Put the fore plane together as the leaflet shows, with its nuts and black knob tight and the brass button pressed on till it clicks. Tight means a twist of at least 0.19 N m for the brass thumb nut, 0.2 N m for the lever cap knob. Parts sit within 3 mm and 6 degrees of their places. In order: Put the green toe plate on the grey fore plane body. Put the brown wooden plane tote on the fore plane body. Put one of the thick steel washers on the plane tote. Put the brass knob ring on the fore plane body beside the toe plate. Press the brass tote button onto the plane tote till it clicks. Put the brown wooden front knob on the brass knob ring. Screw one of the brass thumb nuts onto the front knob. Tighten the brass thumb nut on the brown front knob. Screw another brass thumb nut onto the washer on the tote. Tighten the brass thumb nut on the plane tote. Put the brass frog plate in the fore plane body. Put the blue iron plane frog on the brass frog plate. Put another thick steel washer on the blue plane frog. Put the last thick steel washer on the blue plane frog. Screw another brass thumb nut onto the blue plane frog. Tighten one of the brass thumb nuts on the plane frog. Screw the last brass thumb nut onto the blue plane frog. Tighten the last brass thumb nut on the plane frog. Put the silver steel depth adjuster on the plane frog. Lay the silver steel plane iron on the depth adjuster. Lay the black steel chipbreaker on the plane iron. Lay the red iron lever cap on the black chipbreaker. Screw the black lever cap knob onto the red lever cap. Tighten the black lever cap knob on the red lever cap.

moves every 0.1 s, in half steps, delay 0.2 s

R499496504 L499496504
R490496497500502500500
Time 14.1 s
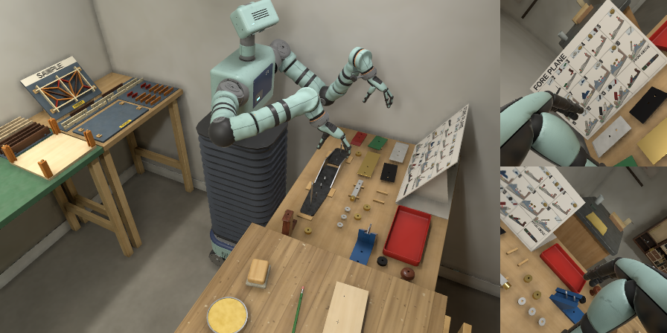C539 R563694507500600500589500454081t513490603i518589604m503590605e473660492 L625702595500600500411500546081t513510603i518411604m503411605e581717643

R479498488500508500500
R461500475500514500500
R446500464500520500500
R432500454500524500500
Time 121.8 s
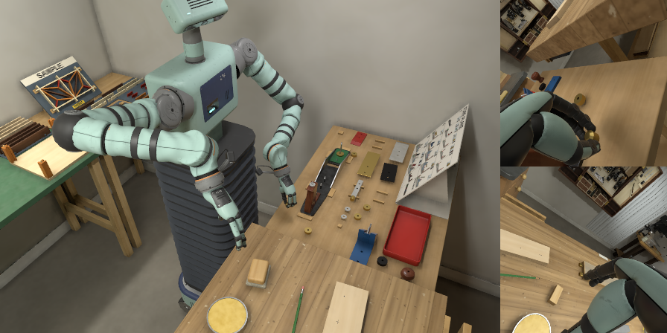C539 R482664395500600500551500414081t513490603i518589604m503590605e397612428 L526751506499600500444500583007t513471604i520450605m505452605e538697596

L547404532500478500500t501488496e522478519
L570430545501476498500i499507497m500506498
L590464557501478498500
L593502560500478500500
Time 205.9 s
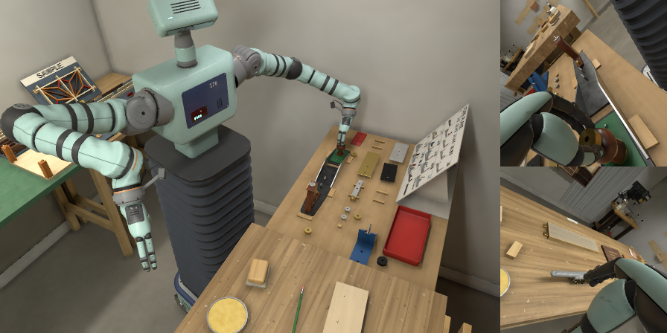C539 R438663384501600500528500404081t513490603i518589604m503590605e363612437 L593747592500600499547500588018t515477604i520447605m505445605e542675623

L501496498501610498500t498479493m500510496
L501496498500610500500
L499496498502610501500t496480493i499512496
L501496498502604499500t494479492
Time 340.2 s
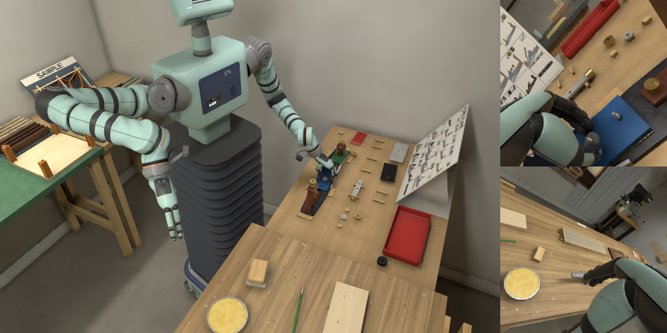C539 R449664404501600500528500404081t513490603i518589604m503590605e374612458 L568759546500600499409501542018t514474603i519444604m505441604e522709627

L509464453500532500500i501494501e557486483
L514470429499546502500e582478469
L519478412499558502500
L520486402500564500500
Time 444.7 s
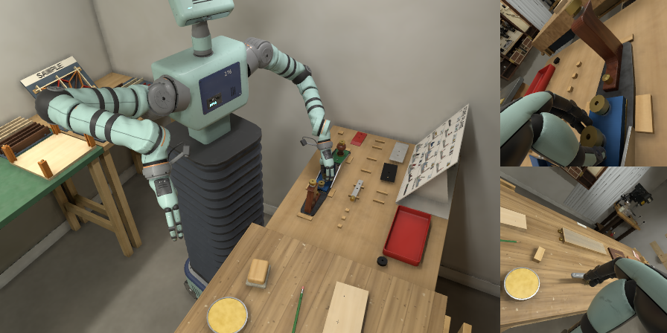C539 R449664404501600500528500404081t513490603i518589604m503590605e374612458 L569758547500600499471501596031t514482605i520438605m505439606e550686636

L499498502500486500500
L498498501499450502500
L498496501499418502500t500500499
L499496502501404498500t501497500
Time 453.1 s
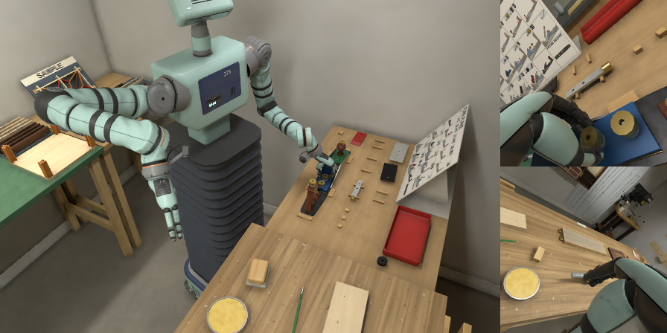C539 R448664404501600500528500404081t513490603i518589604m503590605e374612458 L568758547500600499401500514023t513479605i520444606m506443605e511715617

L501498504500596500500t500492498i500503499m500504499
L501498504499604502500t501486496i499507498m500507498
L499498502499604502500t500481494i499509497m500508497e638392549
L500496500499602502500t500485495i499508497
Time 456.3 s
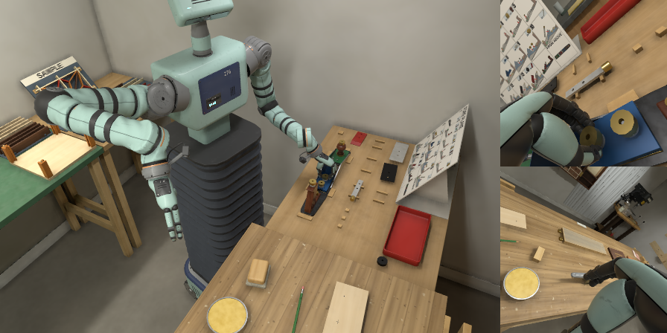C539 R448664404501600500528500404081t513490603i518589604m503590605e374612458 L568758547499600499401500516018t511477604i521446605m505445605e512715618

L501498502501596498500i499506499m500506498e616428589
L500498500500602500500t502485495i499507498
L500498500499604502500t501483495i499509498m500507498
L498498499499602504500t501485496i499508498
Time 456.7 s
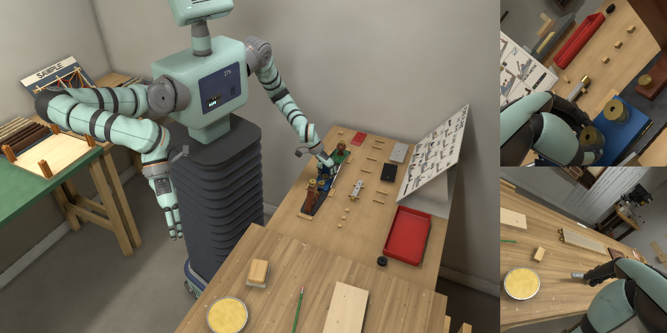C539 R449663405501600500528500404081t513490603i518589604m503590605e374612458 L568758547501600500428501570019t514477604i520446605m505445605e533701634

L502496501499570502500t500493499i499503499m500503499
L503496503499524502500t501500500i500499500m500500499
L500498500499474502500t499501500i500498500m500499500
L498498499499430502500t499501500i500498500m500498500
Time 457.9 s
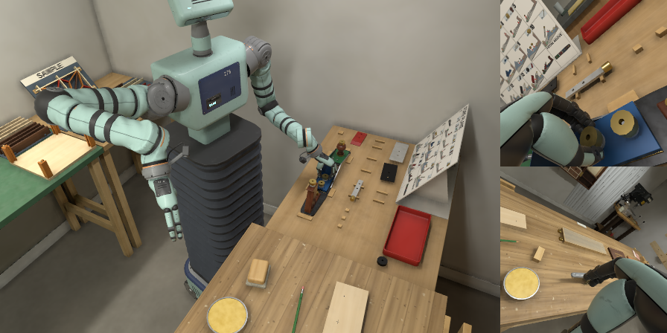C539 R448664403501600500528500404081t513490603i518589604m503590605e374612458 L568758546500600499401500516021t512477605i520446606m506443605e512715618

L503498505501596498500i499506498
L503498505500604500500t500485496i499506498m499505498
L501498502499604502500t499483494i499507497m499506497
L500498500499602504500t499485496i499507498m500505498
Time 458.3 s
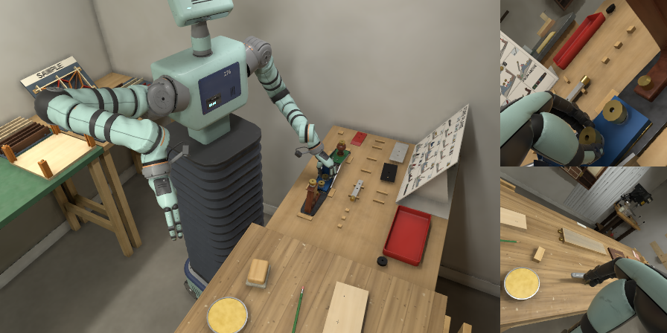C539 R449663405501600500528500404081t513490603i518589604m503590605e374612458 L568758547501600500436500577018t515476604i520446605m505444605e533701634

L505496504499570502500t500494498i500503499m500503499
Lt501501500i500499500m501500500
Lt499502500i500499500m500499500
Lt498502500i499498500m500498500
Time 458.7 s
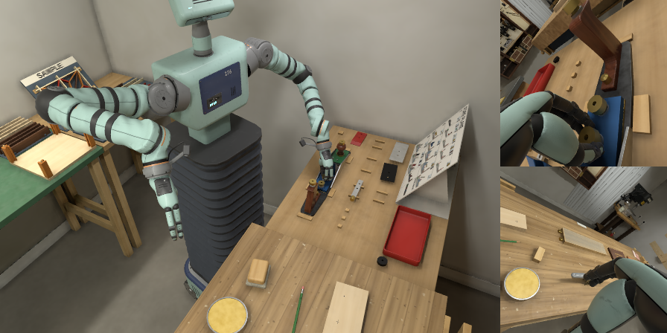C539 R449664404501600500528500404081t513490603i518589604m503590605e374612458 L568758547501600500471500596019t516477604i521446605m505444605e551685636

Lt499502500i500497500m500497500
Lt499504500i500496500m500496500
Lt498504500i500494500
Lt498504500i500496500
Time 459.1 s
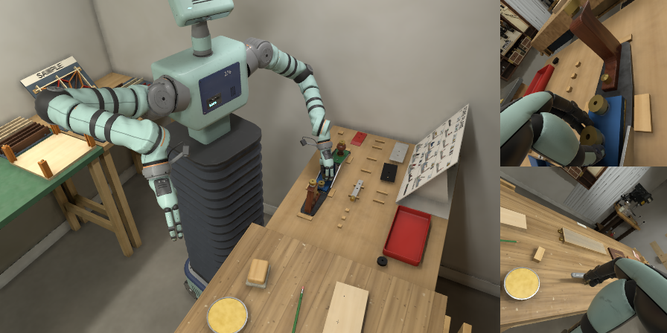C539 R449663404501600500528500404081t513490603i518589604m503590605e374612458 L569758547500600500471500596026t515480604i520442605m505441605e552685636

Lt497504500
L499498502500498500500t497503500
L499498502499484502500
L498498501498448501500t498502500
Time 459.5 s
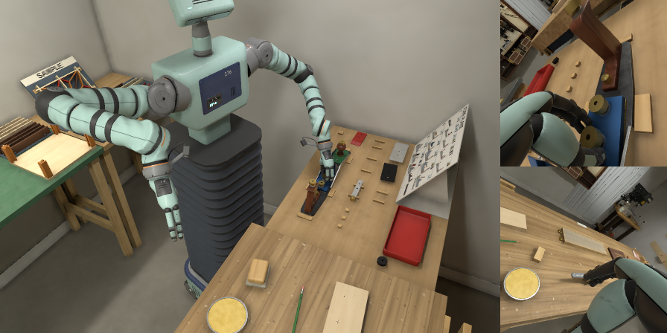C539 R449664404501600500528500404081t513490603i518589604m503590605e374612458 L569758547500600500470500596031t513483605i520439605m505439605e552685636

L498496501498418499500t500499500
L501496502501404498500
L501496502501400498500t501495500i500504500m500503500
L499496502501400498500t501494500i500505500m500504500e379580420
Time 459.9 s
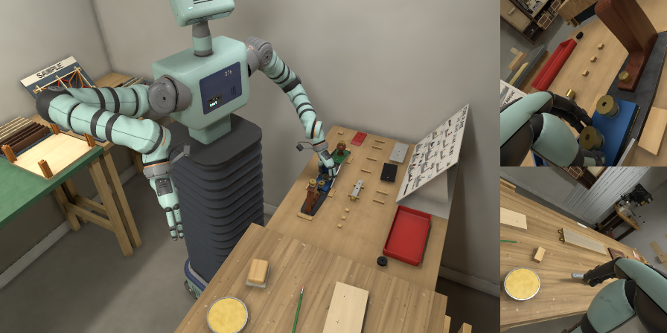C539 R449663404501600500528500404081t513490603i518589604m503590605e374612458 L569758547499600499420500560032t512483605i520439605m505439605e532702634

L498496499502412499500m500504500
L498498499502448499500t500495500i500505500m500504500
L500498500501494496500t500495500i500505500m500504500
L502498501501548498500t500499500i500501500m500500501
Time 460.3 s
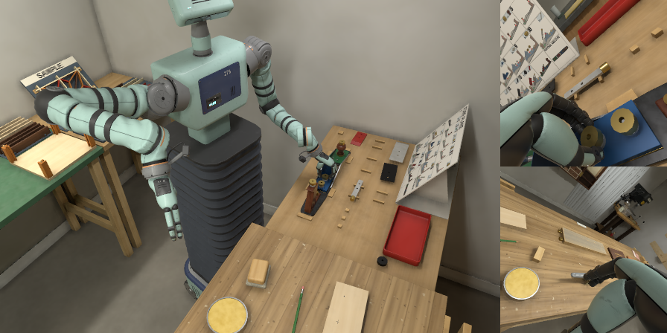C539 R448664404501600500528500404081t513490603i518589604m503590605e374612458 L568758547499600499401499514023t513478605i520443605m505443605e512714618

L501500502500586500500t501493498i499503499m500503499e604440588
L501498504500600500500t501486495i499504498m500506497
L501498502500604500500t501482494i499507497m500508496
L502498501498604501500t499484495
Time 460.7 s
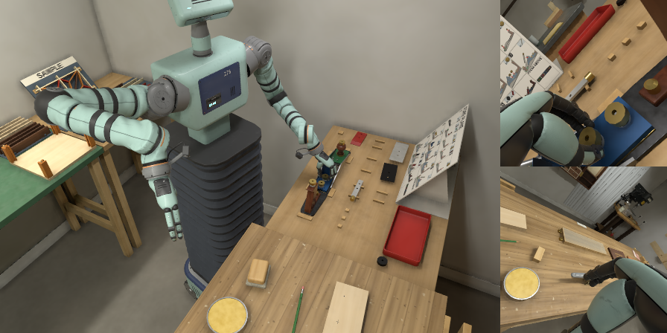C539 R449663404501600500528500404081t513490603i518589604m503590605e374612458 L568758547501600501429500570019t515476604i520445605m505444605e530704632

L503496503499588502500t499489497i499505499m500505498
L505494504499546502500t500498499i500500501m500501500
L504494501499500502500t500501500i500498500m500499500
L500496500499452502500t499502500i500498500m500498500
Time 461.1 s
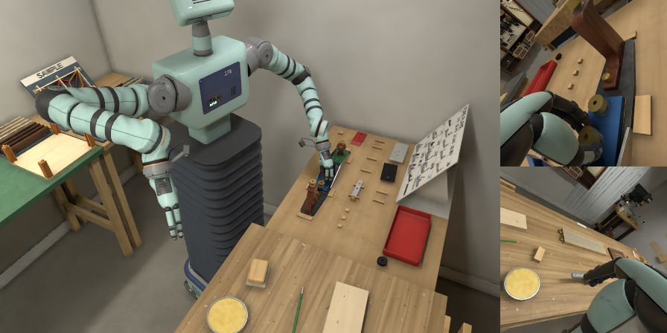C539 R449664404500600500528500404081t513490603i518589604m503590605e374612458 L568758547500600500470500595020t516477604i520445605m506444605e551685636

L500496500498416501500t499501500i500497500m500497500
L501496502498402499500t500502500i500497500m500497500
L501496502501400498500t498500500i500503500m500503500
L502498501501400498500
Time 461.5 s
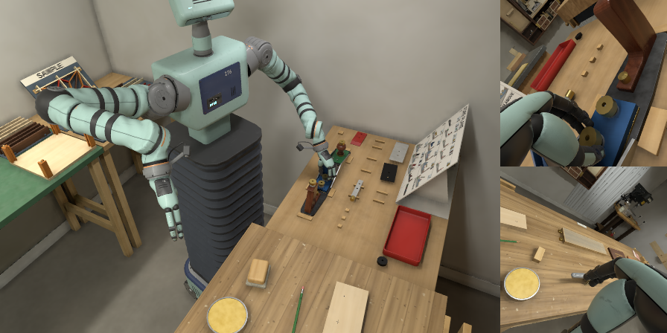C539 R449663404501600500528500404081t513490603i518589604m503590605e374612458 L569758547499600499427500568025t514479604i520442605m506442605e533701634

L500498500502410499500t498500500e398562413
L498498499502446499500m500504500
L500498500501494496500t500497500i499501500m499500500
L499498502501548498500t501491498i499504499m499504499
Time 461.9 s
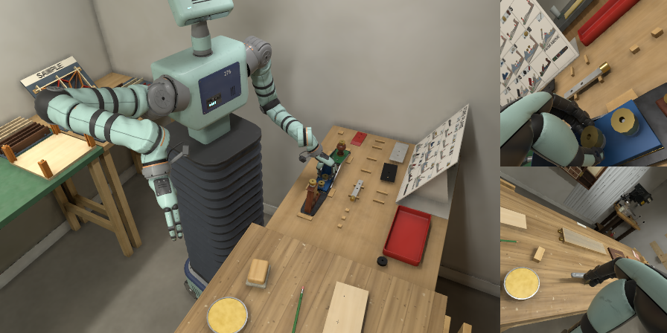C539 R449664404501600500528500404081t513490603i518589604m503590605e374612458 L569758547499600499401500515023t512480604i521445605m506444605e513714619

L499498504500586500500t501486497i499505499m499505498
L501498504500600500500i499506498m500506497e623416581
L501498502500602500500t499486496i499506498m500507497
L500498500499604502500t499486496i499508498m500508497
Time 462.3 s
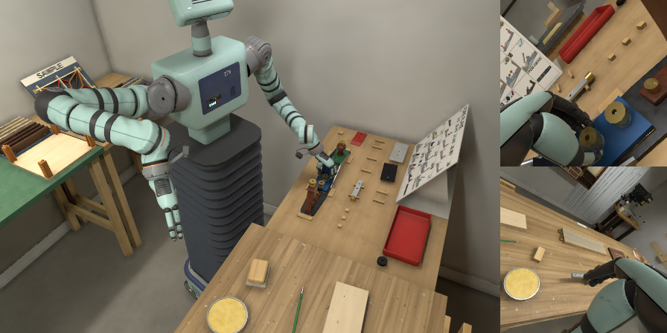C539 R449663404501600500528500404081t513490603i518589604m503590605e374612458 L568758547500600500422500563019t514477604i520446605m505445605e530703632

L501496502499590502500t499491497i499505498m500505498
L505496504498546501500t501498500i500501500m500501500
L503496503498500501500t501501500i500499500m500499500
L499496502499452502500t500501500i500498500m500498500
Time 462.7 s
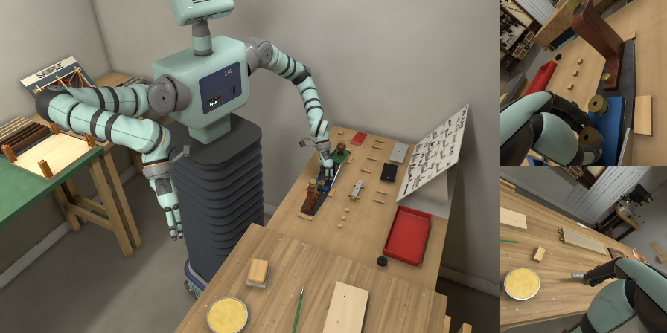C539 R449664404500600500528500404081t513490603i518589604m503590605e374612458 L568758547501600500470501595020t515478604i520446605m505445605e551685636

L500498500499416502500t499502500i500497500m500497500
L501498502500402500500t500502500i500497500m500497500
L501496502501398498500t498499500i500503500m501499500
L502496501501398498500t498499500e379584420
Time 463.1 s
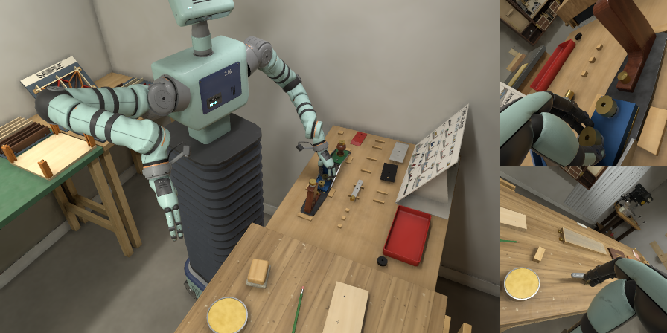C539 R449663405501600500528500404081t513490603i518589604m503590605e374612458 L569758547499600499421499561025t514480604i520443605m505442605e533701634

L500496500501412498500t499499500m500499500
L498498499503448497500t500497500i499500500m500501500
L499498502503492497500t501491498i499503499m500504499
L501498502501546498500t501485496i498506498m500507498e554472551
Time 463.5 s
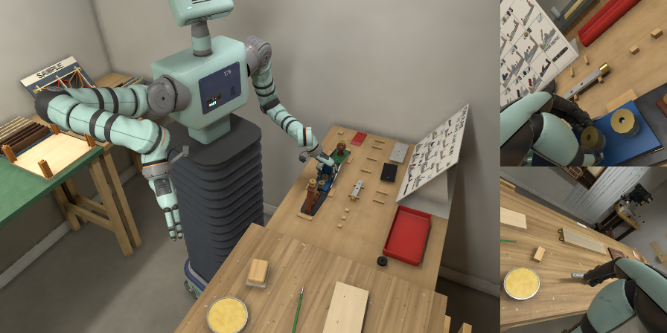C539 R448664404501600500528500404081t513490603i518589604m503590605e374612458 L569758547500600499401500515024t513479604i521445605m505441605e513714619

L501500504500586500500t501488497m500505499
L503498505500600500500t500487497m500504499
L501498502499604502500t499486496i499506498m500505498
L500498500499604502500t498486496i499507498
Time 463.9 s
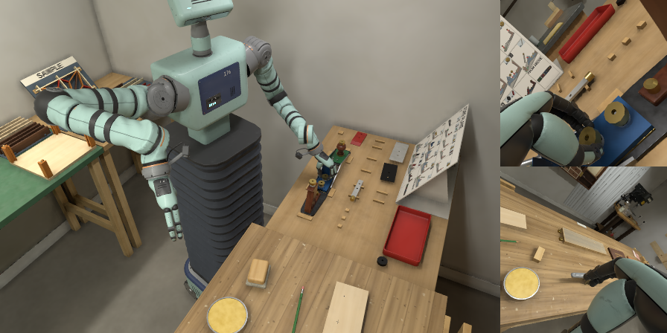C539 R449663405501600500528500404081t513490603i518589604m503590605e374612458 L568758547501600500429500570019t515476604i519445605m506444604e530704632

L503498503499588502500t499491498i500505499m500504499
L507496504499546502500t501498500i500501500m500501500
L506496502499500502500t501501500i500499500m500499500
L500498500499452502500t499502500i499498500m500498500
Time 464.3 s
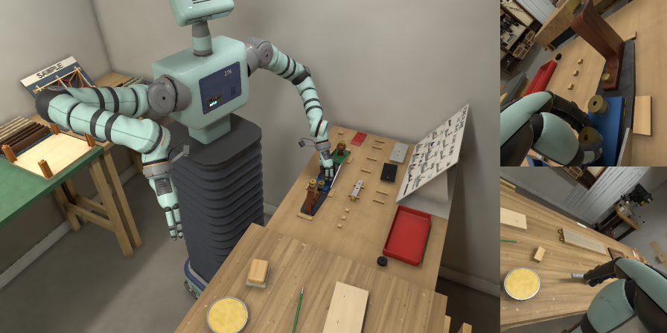C539 R449664404501600500528500404081t513490603i518589604m503590605e374612458 L568758547501600500469500595020t516477604i520445605m506444605e551685636

L500498500498416501500t499502500i499497500m500497500
L503498503498402499500t500502500i500497500m500497500
L501496502501400498500t498499500i501503500m500503501e378594447
L500496500501400498500
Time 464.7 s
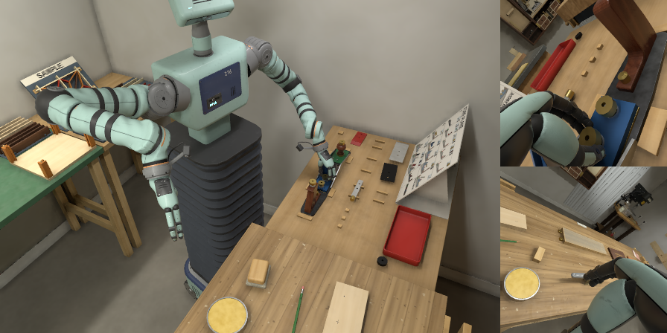C539 R449663404501600500528500404081t513490603i518589604m503590605e374612458 L569758547499600499427500568025t515480605i519443605m506441605e533701634

L500496500501410498500t498499500
L498498499502446499500i500499500m500505500
L498498499502494499500m500506500
L499498502501548498500t500494499i499503500m500503499e556470553
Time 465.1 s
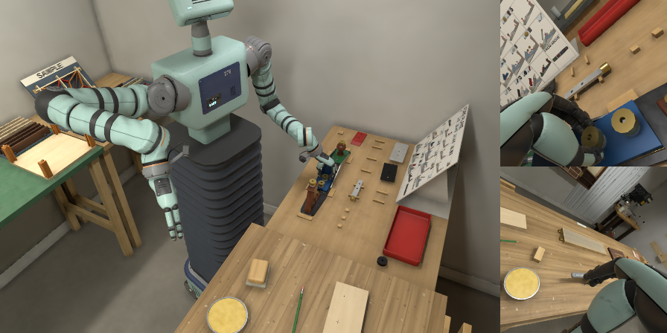C539 R448664404501600500528500404081t513490603i518589604m503590605e374612458 L569758547499600499401499514023t513480605i521444605m506445606e513714618

L501500502499586498500t501488497i499506499m499505497
L499500502498600499500t501484496i499508498m499507496
L498498501499602502500t501484496i499508498
L498498499499604502500t500483495i499509497m500508497
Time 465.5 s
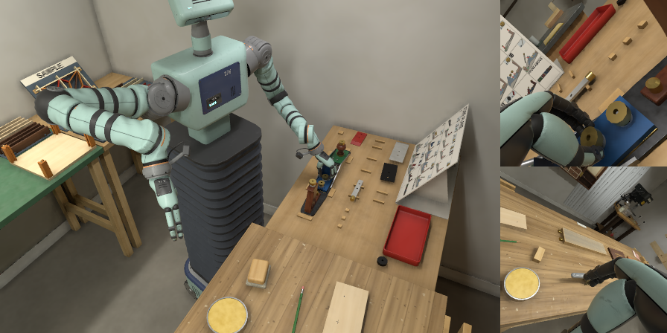C539 R449663405501600500528500404081t513490603i518589604m503590605e374612458 L569758547501600500429501570019t513477604i520445605m505446605e530703633

L500498500499590502500t500490497i499506498m500506498
L503496503499546502500t501498500i500501500m500502500
Lt501501500i500498500m500499500
Lt500502500i499498500
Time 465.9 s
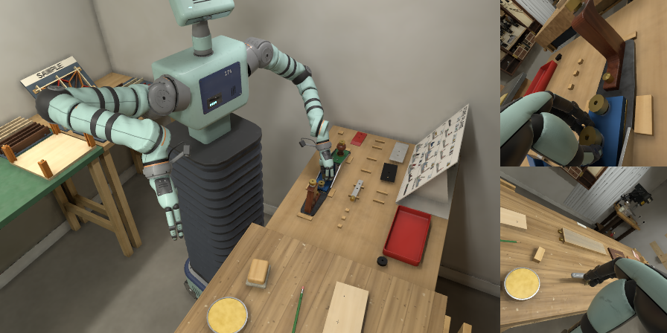C539 R449664404500600500528500404081t513490603i518589604m503590605e374612458 L569758547501600500471500596019t513477604i521445605m505446605e552685636

Lt500502500i499498500m500498500
Lt500503500i499497500m500497500
Lt500504500i500496500m500496500
Lt499505500
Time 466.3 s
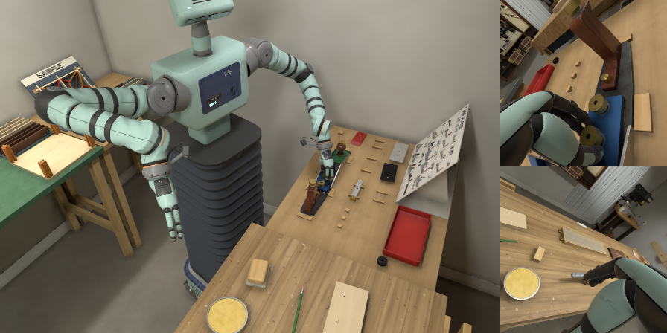C539 R449664404501600500528500404081t513490603i518589604m503590605e374612458 L569758547500600500471500596024t514479604i520442606m504443606e552684636

Lt499505500i500498500
hold
L499496504498498499500
L498496501500484500500t499503500
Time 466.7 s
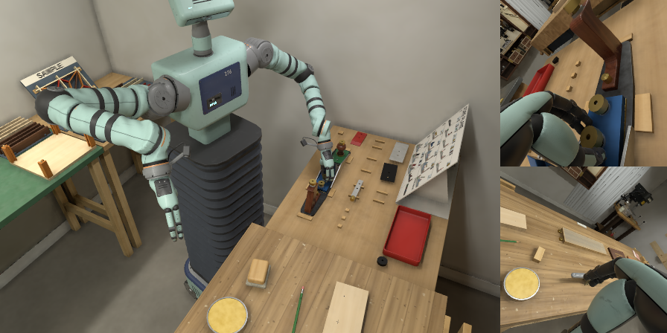C539 R449664404501600500528500404081t513490603i518589604m503590605e374612458 L569758547500600500471500596031t514483604i520439605m505440606e552684636

L498498501499450502500
L498498501498418499500t499500500m500499500
L499496502499404498500t500498500m501499500
L501496502501400498500t500495500i500504500m501504500e380594447
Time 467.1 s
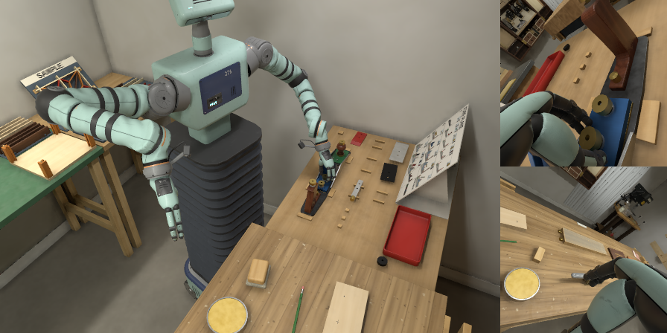C539 R449663404500600500528500404081t513490603i518589604m503590605e374612458 L569758547499600499433500574033t513485604i520439605m505440606e540696636

L499496502501400498500t500494500i500506500m501505500
L500496500501412498500m500506500
L500498500502448499500t500495500i500506500m500506500
L500498500502494499500t500501500i500506500m500506500
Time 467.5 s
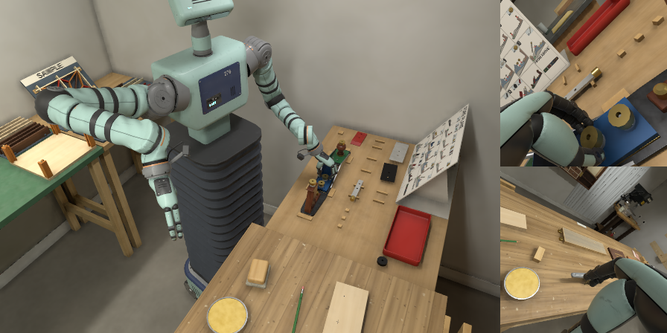C539 R448664404501600500528500404081t513490603i518589604m503590605e374612458 L568758547499600499401499516023t513479605i520444606m505444606e515713621

L501500502501546498500t500496499i500502499m500502499e554470551
L501500502501586498500t501489497i499504498m500505497
L499498502500600500500t502481495i499506497m500507496
L498498501499604502500t502482495i499508498
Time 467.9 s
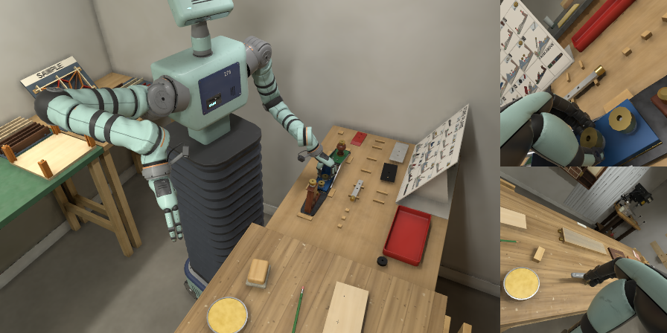C539 R449663404501600500528500404081t513490603i518589604m503590605e374612458 L569758547501600500411500547021t513479604i520446605m505446605e524708628

L498498499499604502500t501483495i499509498m499508497
L499496502499588502500t501489497i499506498m499505498
L501496502498546501500t501498500i499501500m500502500
L499496502498500501500t501501500i500499500m501500500e508490500
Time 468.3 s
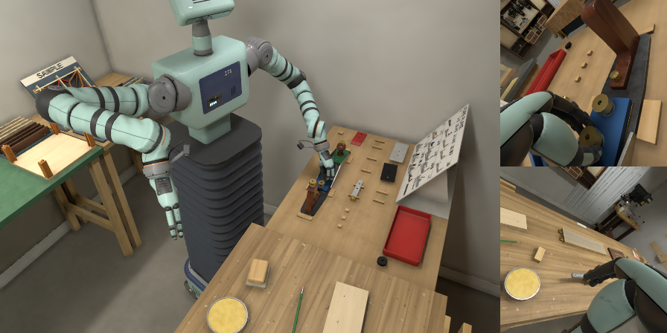C539 R449663404500600500528500404081t513490603i518589604m503590605e374612458 L569758547501600500466500594019t512477604i520445605m505446605e550687636

L496496499499452502500t500502500i500499500m501498500e448550506
L498498499499416502500t500502500i500498500m500497500
L501496502500402500500t501502500i500497500m500497500
L501496502501400498500t500499500i500504500m499500500
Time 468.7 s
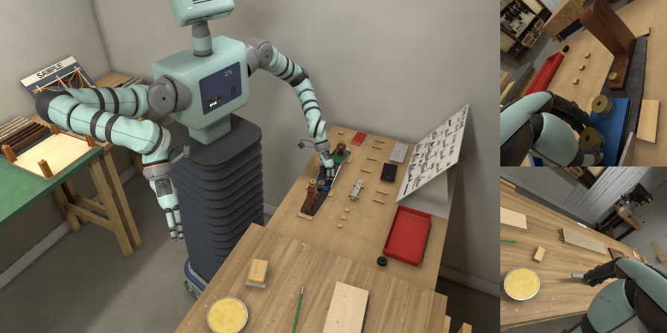C539 R449663404501600500528500404081t513490603i518589604m503590605e374612458 L569758547499600500433500574024t513481604i520444605m506444605e541695636

L499498502501398498500
L498498501501410498500m500501500
L498498501502448499500t500495499i499502499m500502499
L499498502502494499500t501489497i499504498m500504498
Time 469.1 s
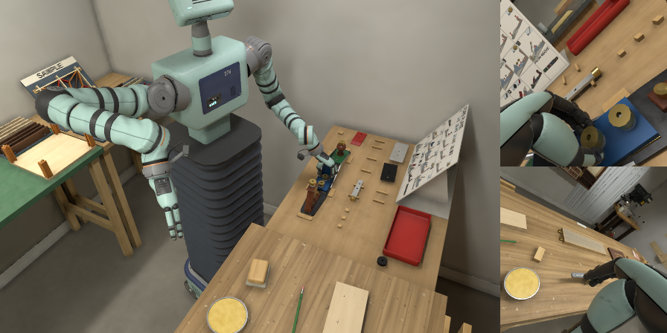C539 R449664404501600500528500404081t513490603i518589604m503590605e374612458 L568758547499600499401499517023t513480604i521446606m505444605e516713621

L501498502501546498500t501483495i498508497m500508497e554470551
L501498502499586498500t501486497i499507498m500506498
L501498504500600500500t501485496i499507498m500506498
L501498502499602502500t500484496i499507498m500506498
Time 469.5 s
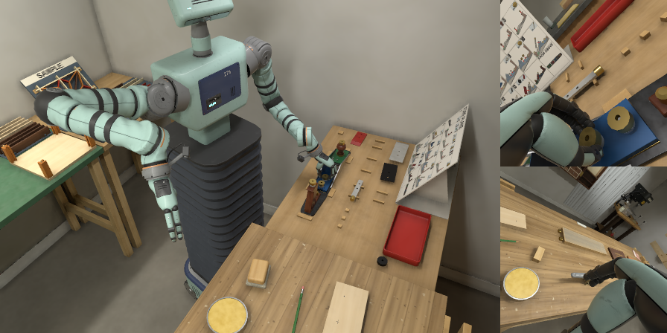C539 R449663404501600500528500404081t513490603i518589604m503590605e374612458 L568758547501600500417501555019t514477604i520446605m505445605e524708629

L500498500499604502500
L501496502499590502500t500490497i499505498m500505498
L505496504498546501500t501498500i500501500m500501500e568434494
L504498501498500501500t501501500i500499500m500499500
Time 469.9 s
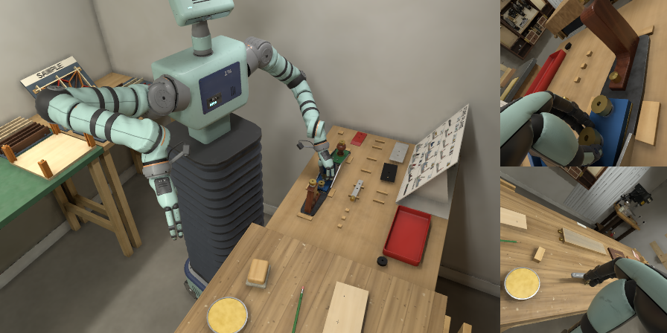C539 R449663404500600500528500404081t513490603i518589604m503590605e374612458 L568758547501600500470500595019t514477604i520446605m505445605e550686636

L500498500499452502500t500501500i500498500m500498500
L499498502499416502500t499501500i500498500m500497500
L501496502500402500500t500502500i500497500m500497500
L501496502501398498500t499499500i500504500m500504500
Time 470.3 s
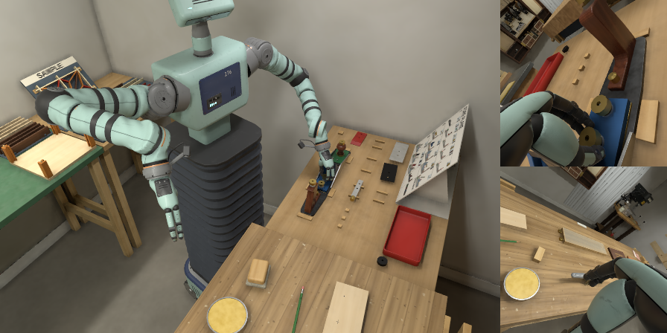C539 R449663404501600500528500404081t513490603i518589604m503590605e374612458 L568758547499600499434500575024t514479604i521444605m505443605e541695636

L499498502501398498500t499499500i499500500m500504500
L500498500501410498500t499499500
L500498500502446499500t499499500i499501500m500500501
L498498501503494497500t500492498i500505499m500503499
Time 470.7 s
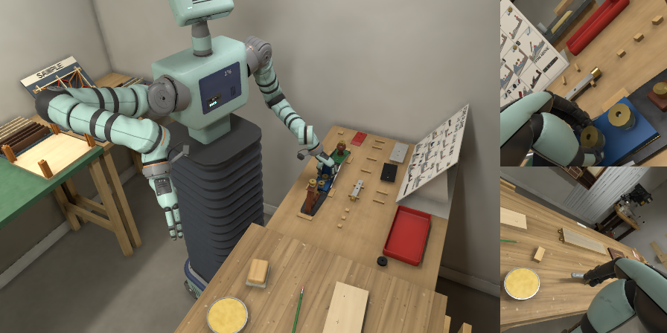C539 R449664404501600500528500404081t513490603i518589604m503590605e374612458 L569758547499600498401499517023t513480605i520444605m505445605e516713621

L499498502501546498500t501485496i499508498m500506497e556470551
L501498502500586500500i499508498m500507497
L501498504500600500500i499505499
L501498502500602500500t500486496i499506498m499507497
